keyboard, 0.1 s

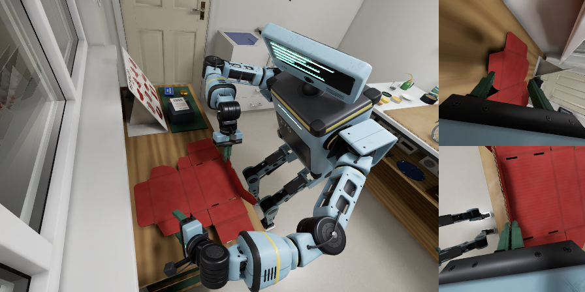R 132 631 555, 12 94 -32, -93 0 -36, 3. L -29 644 267, -49 56 67, -21 -82 53, 70. Base. Camera 734, 11 71 70, 99 -16 0

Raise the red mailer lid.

R> a6 r5 w5 i1 q1 x2
